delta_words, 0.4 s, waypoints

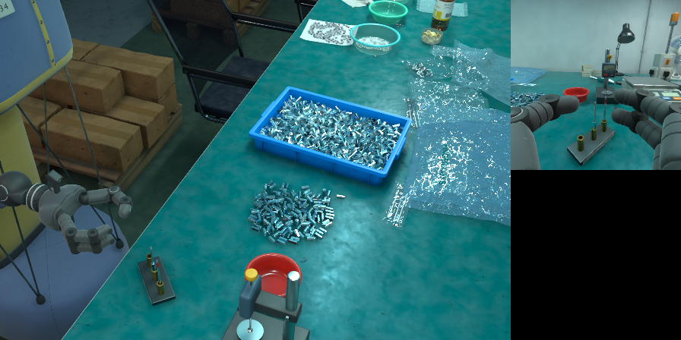R -260 834 822, 92 0 -39, -39 3 -92, 44, tips 0 -34 161, 15 33 163, -15 33 163. Camera 978, 1 64 77, 100 -2 0

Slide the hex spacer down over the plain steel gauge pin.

R left 34 up 17 away 15 tipnear 1 open 24t500488514i500512513m500512513
